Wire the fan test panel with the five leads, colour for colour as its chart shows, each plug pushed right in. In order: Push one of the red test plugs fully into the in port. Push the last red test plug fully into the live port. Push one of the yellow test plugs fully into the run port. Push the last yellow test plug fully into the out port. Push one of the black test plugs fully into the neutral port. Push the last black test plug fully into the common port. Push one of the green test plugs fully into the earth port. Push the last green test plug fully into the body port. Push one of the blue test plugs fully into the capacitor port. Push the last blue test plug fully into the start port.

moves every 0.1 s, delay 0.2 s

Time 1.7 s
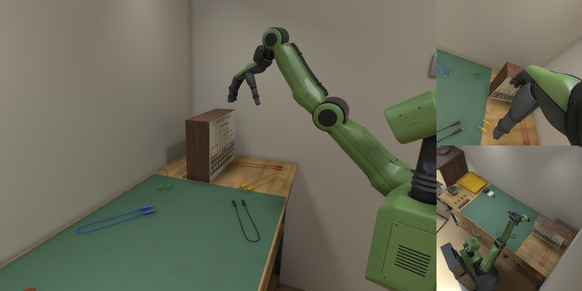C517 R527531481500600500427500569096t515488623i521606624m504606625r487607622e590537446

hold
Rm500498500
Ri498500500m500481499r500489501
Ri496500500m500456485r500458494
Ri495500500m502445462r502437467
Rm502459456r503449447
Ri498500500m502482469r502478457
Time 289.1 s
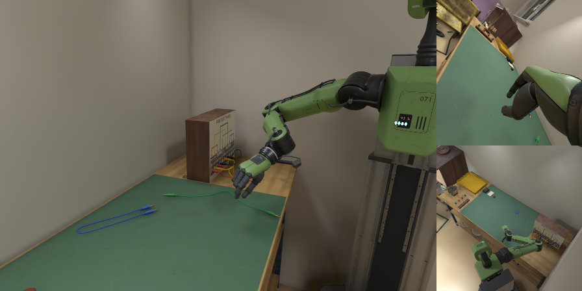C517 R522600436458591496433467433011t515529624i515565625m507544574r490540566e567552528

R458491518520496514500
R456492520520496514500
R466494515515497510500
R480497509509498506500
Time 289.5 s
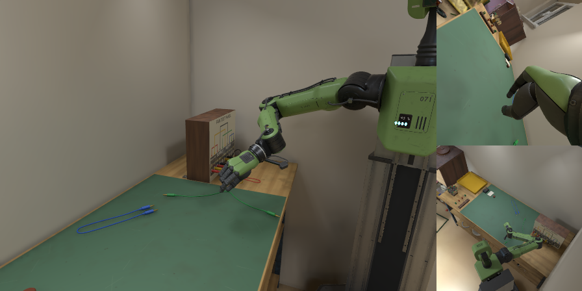C517 R508597443444582513441473424010t515530624i515565625m507544574r490540566e563546527

R489498505505499503500
R490498505504499503500
R480498510508498505500
R467497516513496507500
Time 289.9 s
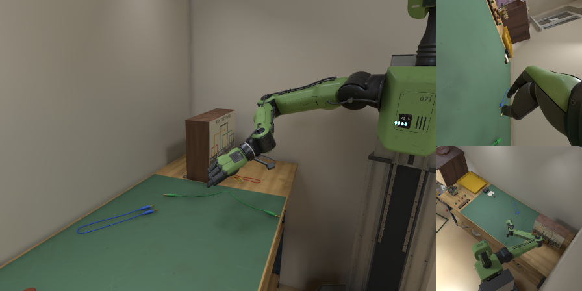C517 R499595448437575522446479419010t515530624i515565625m507544574r490540566e560542526

R457497521516494509500
R456498521515494509500
R468499516511495506500
R482499509506497503500
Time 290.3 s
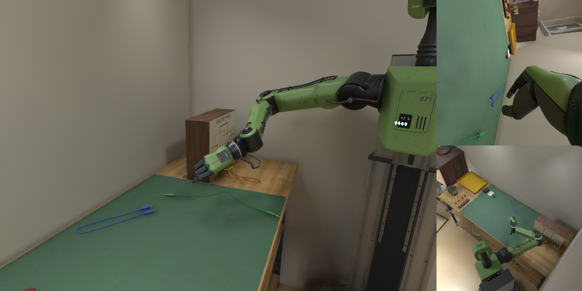C517 R485594455429563531452489413010t515530624i515565625m507544574r490540566e559539526

R488499506504497502500
R486499508505497503500
R475499514507495504500
R465499519508493506500
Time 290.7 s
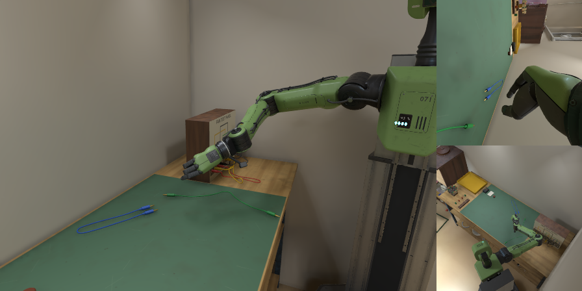C517 R477593459424557532458495410010t515530624i515565625m507544574r490540566e558540525

R463499521507492506500
R467500520505493506500
R472500518503494506500
R477502516502494506500
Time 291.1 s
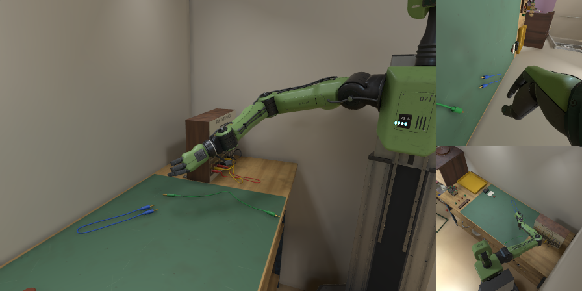C517 R462592468417547529468502405010t515530624i515565625m507544574r490540566e559542525

R482501513501495505500
R488501510501497503500
R494500505501498502500
hold
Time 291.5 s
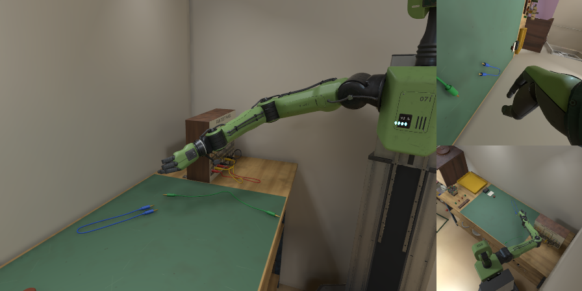C517 R454593473412541525474502404010t515530624i515565625m507544574r490540566e559546524

hold
hold
R501505501498501499500
R503512502497501498500
R505518504495500496500
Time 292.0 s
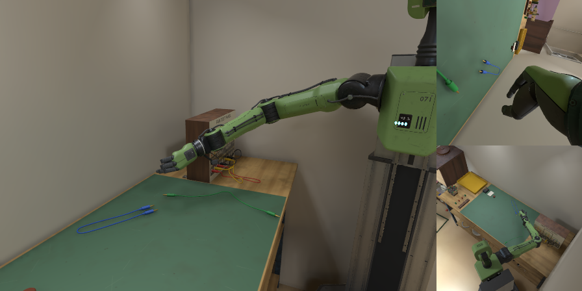C517 R453593474411540524475502403010t515530624i515565625m507544574r490540566e560547523

R507522505495500495500
R508525506494501495500
R509526505494501495500
R509525505494501495500
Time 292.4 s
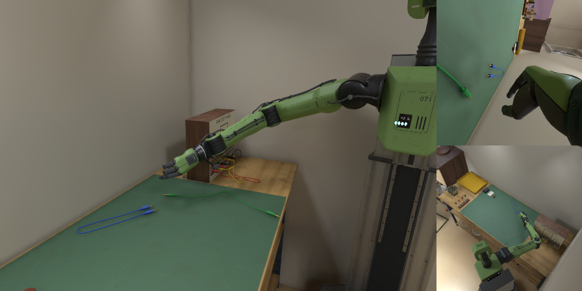C517 R456602476414547521474496404010t515530624i515565625m507544574r490540566e562553523

R510525505494501495500
R510524505494501495500
R510524504494501495500
R506520503496501498500
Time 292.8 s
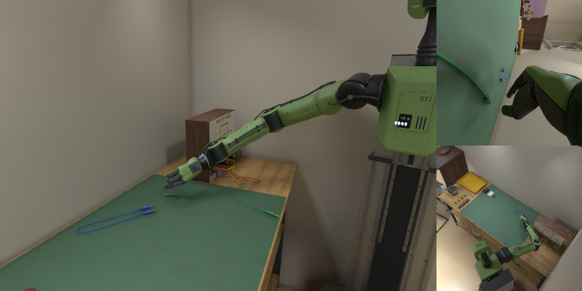C517 R460613478418555518472490405010t515530624i515565625m507544574r490540566e565558523

R502517502497501500500
R500513501
R500509500499500501500
Rt502500501
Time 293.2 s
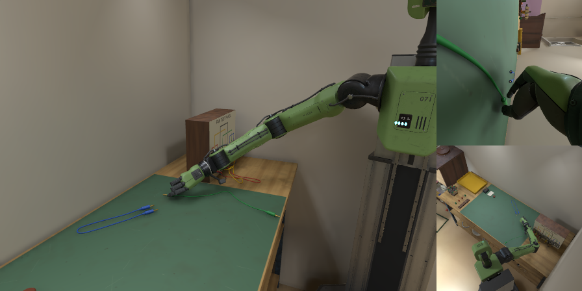C517 R462620479419557516471485405010t513530624i515565625m507544574r490540566e567564520

R500503500
Rt505499501
Rt506499501
Rt506504500i500498500
R500504501t504505500i500497500
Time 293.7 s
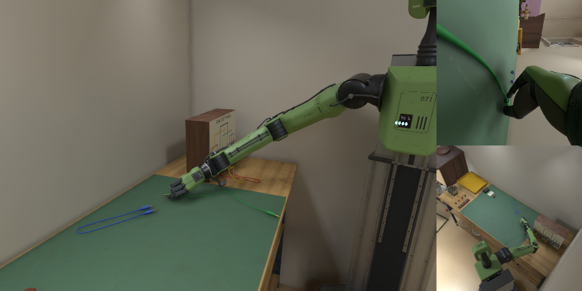C517 R462621479419556516471485405009t511530624i515565625m507544574r490540566e567565520

R499504501499501500500t504506500
R499504500t504505500i500497500
Rt505505500i500496500
Rt505505500
Rt505506500i500495500
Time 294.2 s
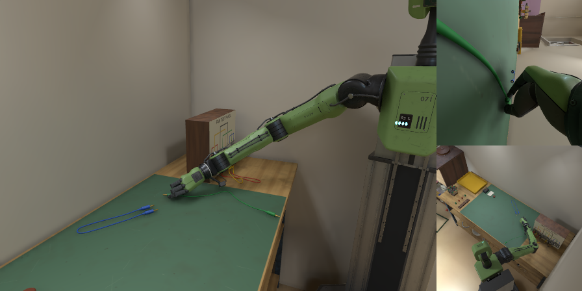C517 R461621479419556516470485406004t510534624i515562625m507544574r490540566e567566519

Rt505505500i501495500
Rt505503499i501496499
Rt505507498i501493497m500500498r500500499
Rt505511496i502489495m500500497r500500497
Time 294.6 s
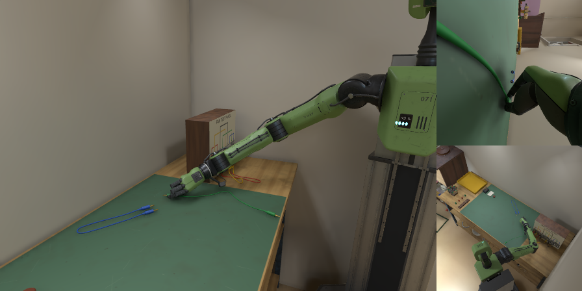C517 R461621478419556516471484406000t510537625i515560626m507544574r490540566e567566519

Ri502488496m500500497
Rt505510497m500500497r500500497
Rm500500497r500500497
R501502501t504510497i502487496m500500497
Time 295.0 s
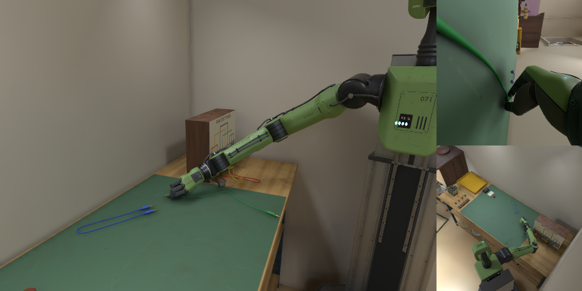C517 R461621478419556516471484406000t511539623i516560625m507544571r490540563e567566519

R501498502501500499500m500500497r500500497
R501493502501500498500t504511497m500500497
R501489501i502487495m500500497r500501497
R501487501501500499500t503508498i502491497m500500497
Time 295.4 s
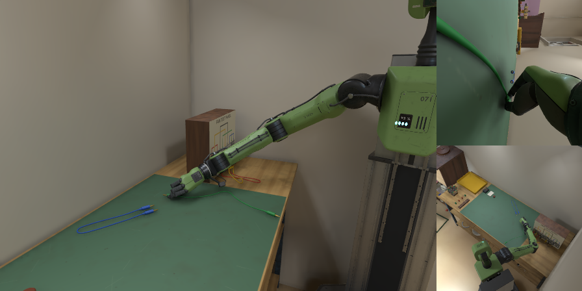C517 R461621479419556516470485406000t511539624i516559626m507544568r490540560e567566519

R501487501502499499500t503505498i501494498
R500487501502500499500i501495498r500501500
R500486501501500498500t502506498m500500501
R500484500501500498500t501506499
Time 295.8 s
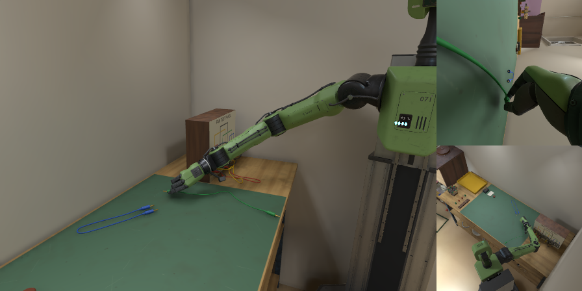C517 R462616479420558517471487405000t512537624i516559625m507545564r490541557e565558523

R502481493504500499500
R506480485507501500500
R509485482508501502500
R509491483508501503500
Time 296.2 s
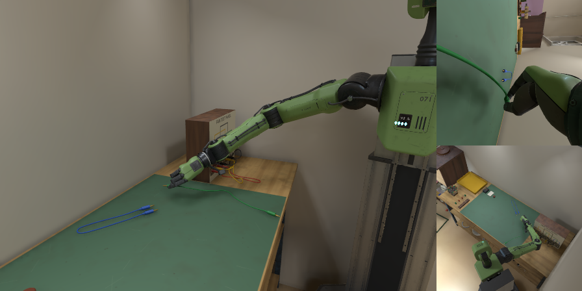C517 R462610479421559518470490405000t513537624i516559625m507544565r490542558e563552525

R509495485507501504500
R509495485507501504500
R513494483509502504500
R517492480510502505500
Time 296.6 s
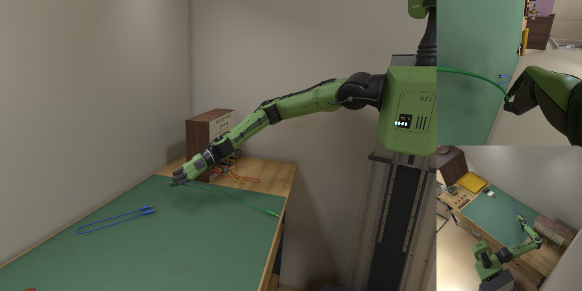C517 R465605472420554526469500405000t512537624i516559625m507545565r490542558e562549525

R521491476511502504500
R522491476510503503500
R521492478508503502500
R517493481506502501500
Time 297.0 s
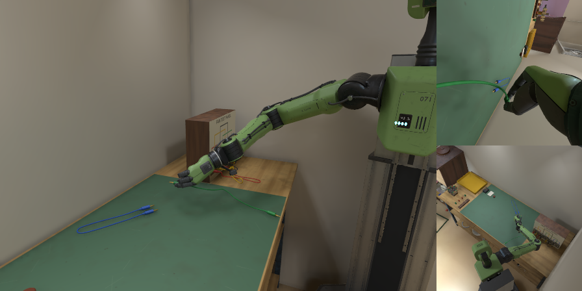C517 R471602464418545535466511407000t512537624i516559625m507545565r490542558e564556524

R512495486504501500500
R509497490503501500500
R515495484504501499500
R525492474507501497500
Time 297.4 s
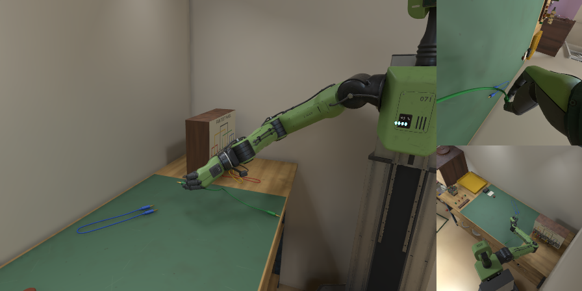C517 R478599457418540542463519409000t512537624i516559625m507545565r490542558e567566519

R532490466509501495500
R532490467509500493500
R523492477506500494500
R513496488504500496500
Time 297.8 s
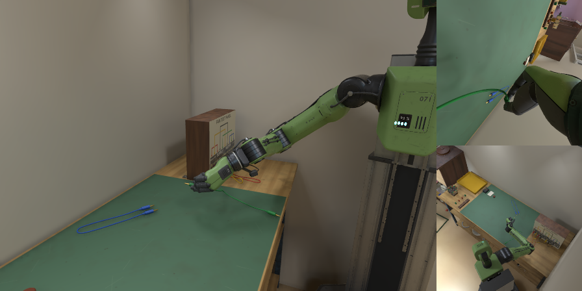C517 R487597448420539546463528412000t512537624i516559625m507545565r490542558e570578509

R510497491503499496500
R515497487504498495500
R525495477508495491500
R534493469511492487500
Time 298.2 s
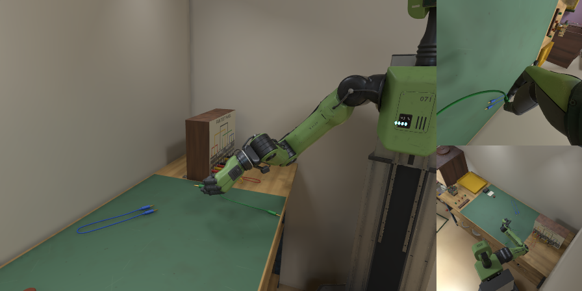C517 R495594440423542548466538414000t512537624i516559625m507545565r490542558e572588495

R535493468512490485500t500507498m500500501r500500501
R530494473511490486500t500508497i501492498m499500500
R524495479509490488500t500509497i501491498m500500499r500500499
R520495483507491491500t500507498i501492498m500500498r500501498
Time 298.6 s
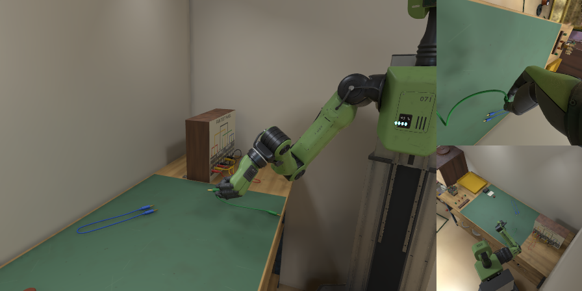C517 R508592428426548546485555418000t512537624i516559625m507544566r490542558e575594473

R516496487505492493500t502505499i501494498m500500499r500500499
R512497490503494495500m500500501r500500501
R507498494502497497500
hold
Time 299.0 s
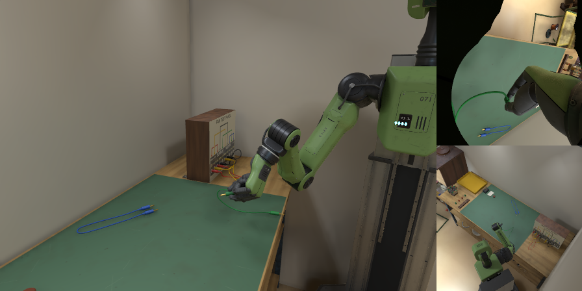C517 R516590421426554541502563422000t511538624i516559626m507544564r490542557e576595463

hold
hold
hold
R500500500500500500500
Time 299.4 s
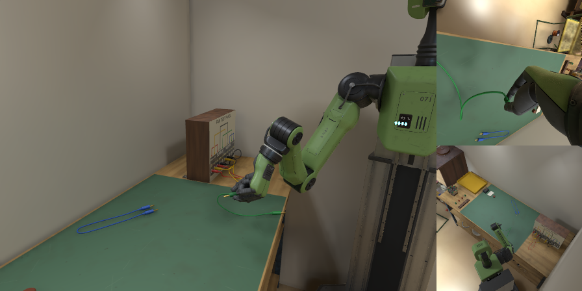C517 R517590420427555540505563423000t511538624i516559625m507544565r490542558e576595461

hold
B500500497
B500500489
B499500478
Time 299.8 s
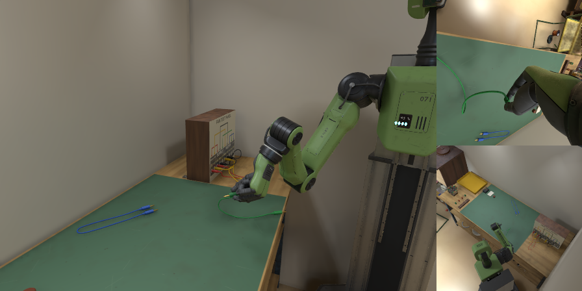C517 R517590420427555540505563423000t511538624i516559625m507544565r490542558e576595461

B498500467
B498500458
R500500501 B498500449
R500500501 B497500441
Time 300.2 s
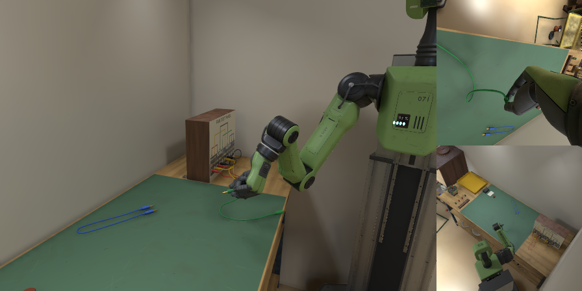C517 R516590430430555545499563423000t511538624i516559625m507544565r490542558e578595469

B497500433
B497500427
B497500422
R500500500500500500500 B496500419
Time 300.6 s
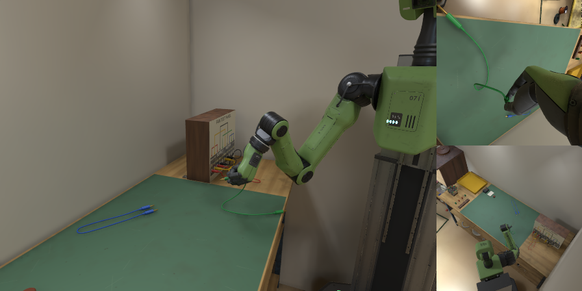C517 R515590457438554557486564424000t511538624i516559625m507544565r490542558e583595485

B496500416
B496500414
B496500414
B496500416
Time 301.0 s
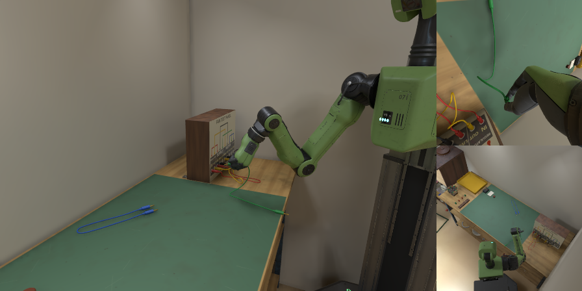C517 R520590487451554568471564429000t511538624i516559625m507544565r490542558e592595499

B496500419
B497500423
B497500429
B497500436
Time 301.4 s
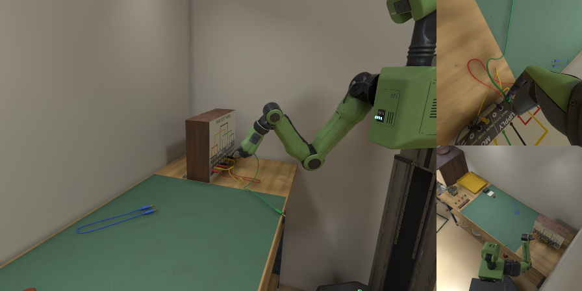C517 R534590521469554578455564438000t512538624i516559625m507544565r490542558e606595515

B497500443
B498500451
B498500461
R499500499 B498500471
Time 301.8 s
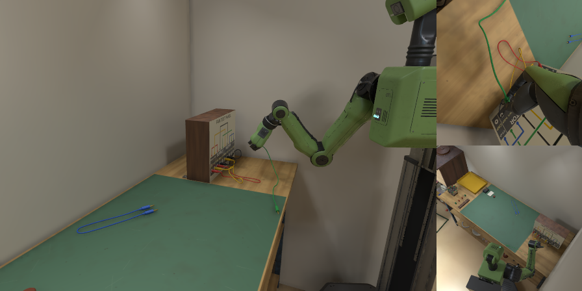C517 R551590544484554582444564447000t512538624i516559625m507544565r490542558e620595525

B499500481
hold
hold
R499500500
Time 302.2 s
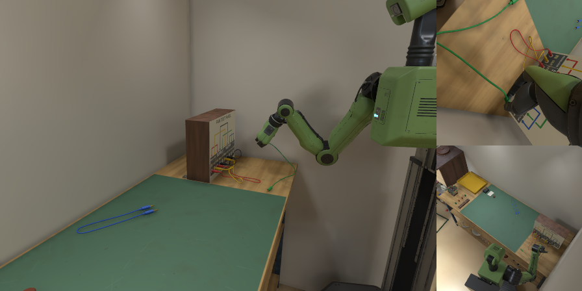C517 R560590554492555583439563452000t512538624i516559625m507544565r490542558e628595529

hold
hold
hold
R493503497501495500500
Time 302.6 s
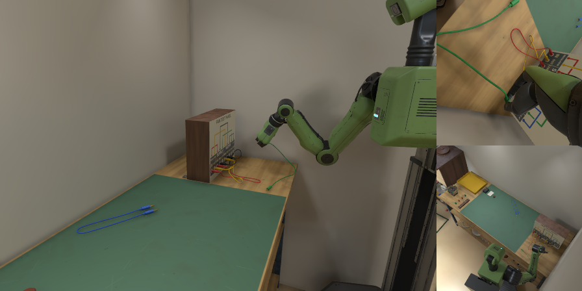C517 R560590555492555583439563453000t512538624i516559625m507544565r490542558e628595529

R486507493502490500500
R479511489503486500500
R475513486504483500500
R472514484504481500500
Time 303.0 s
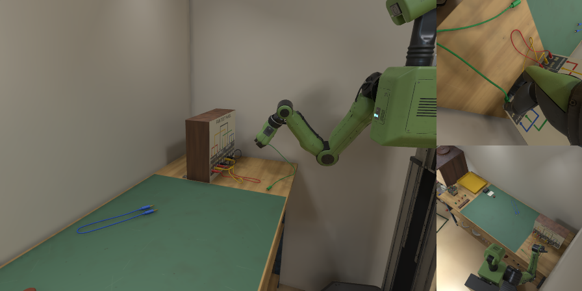C517 R557591553486554583442564449000t512538624i516559625m507544565r490542558e627596527

R472514482505480501500
R472513480506480502500t501507498i501493498
R472513478506480502500t501508497i501492497
R471514477506481502500t501507498i501493498m500500499r500500499
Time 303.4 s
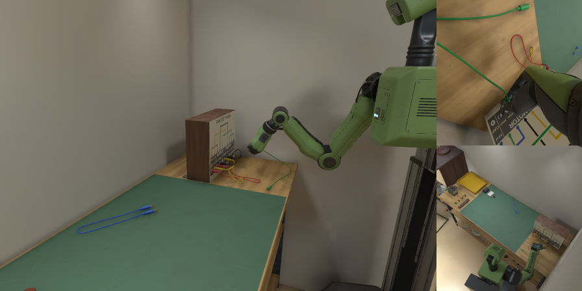C517 R544597547462548579458568440000t512538624i516559625m507544565r490542558e626599517

R471515478506482503500t501505498i500494498
R473517485504488503500t502506498i501493498
R477519494502494502500t502508498i501491498
R482517501t502509497i501490497m500500499
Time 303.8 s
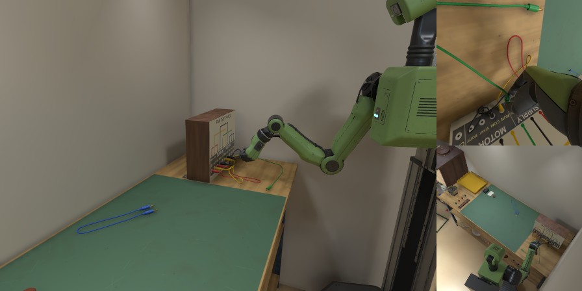C517 R533602539443541572471572437000t511538624i516559625m507544565r490542557e625599511

R488513502500500501500t502511497i501489497r500501499
R494506501t505510498i501490497m500501499
Rt505506499i501494498
R500500499m500500501r500499501
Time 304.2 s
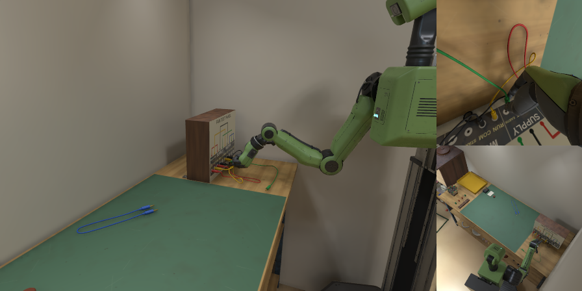C517 R525609538439538570473572437000t511538624i516558626m507544564r490543557e623599509

Rt503507498i501493498m500499502
Rr500499502
hold
R497500502
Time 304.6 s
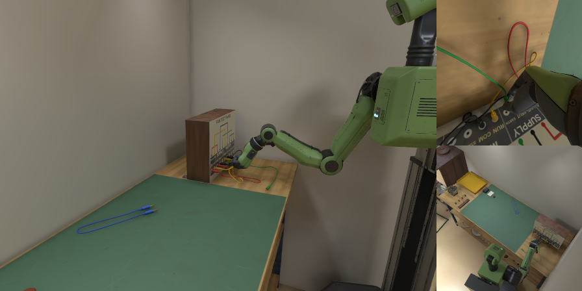C517 R524609538439538570472572436000t514537625i516559626m507544565r490542557e623599509

R493501504501500499500
R490501506
R491501506501500499500
R494500504t501508498m500500501
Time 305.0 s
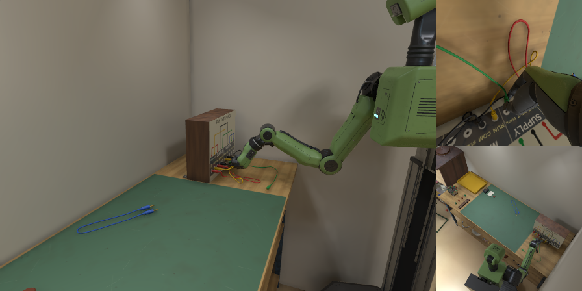C517 R523609539439538570473573437000t514537625i516559626m507544565r490542558e622598510

R497499502t501510497i501491497
Rt501511497i501490497m500500499r500500499
Rt502512496i502489496m500501498r500501498
R499500500t502514495i502487495
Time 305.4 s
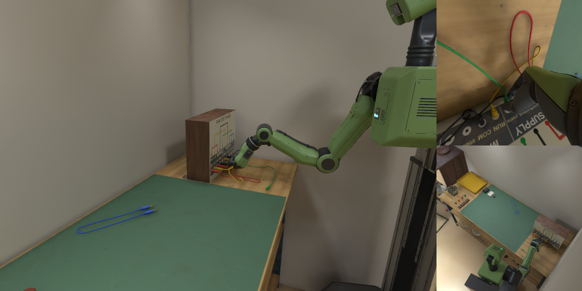C517 R521610541440538570474573437000t514537625i516559626m507544566r490542558e619597511

Rt502515495i502486495m500501498
R499499500500500501500
R497499500r500500499
R496500501
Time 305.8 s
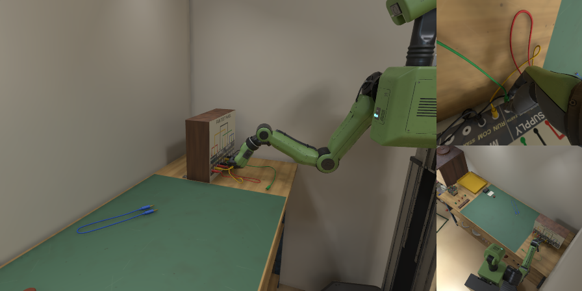C517 R521610541440538570474573437000t514538625i516558626m507545563r490543556e619597511

R495500502
R495499502501500500500
R495499501
R495499501
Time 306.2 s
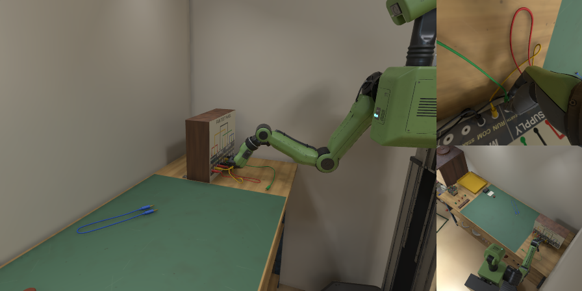C517 R520610541439538570473573438000t514537625i516558626m507545563r490543556e619597511

hold
hold
hold
hold
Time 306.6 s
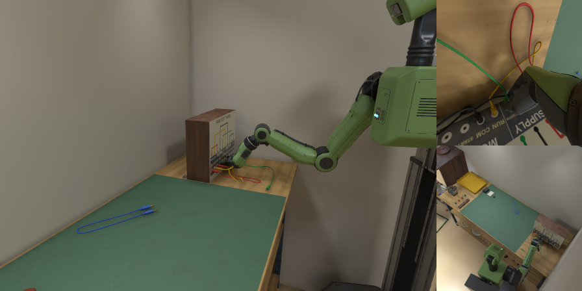C517 R519610541439537570474574438000t514537625i516558626m507545563r490543556e618596511

Rt503517494i503484494
R498500500500500500500t504524490i504477490
Rt504525489i504476489
hold
hold
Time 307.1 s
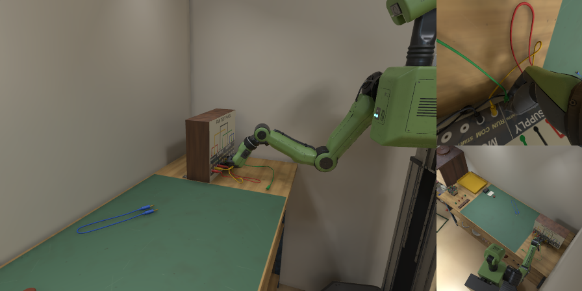C517 R518610541439537570474574438000t514538624i517558626m507545563r490543556e618596511

R498500501
R497500501
R495500501
R494500502
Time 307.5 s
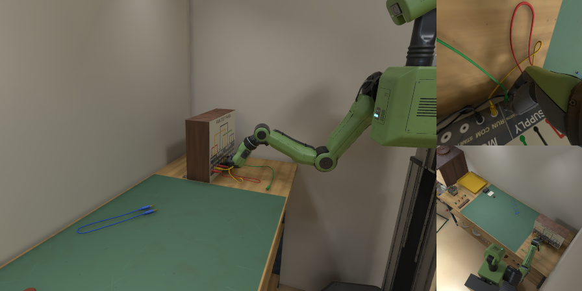C517 R518610542439537570474574438000t514538624i517558626m507545563r490543556e617596511

R493500502501500500500
R493499503
R493499502
R494499502500500500500
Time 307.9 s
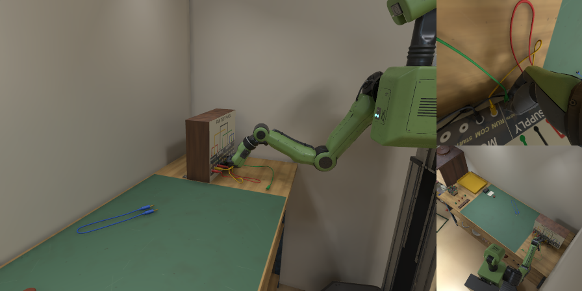C517 R518610542439537570474574438000t514538624i517558626m507545563r490543556e617595511

R494500502
hold
hold
hold
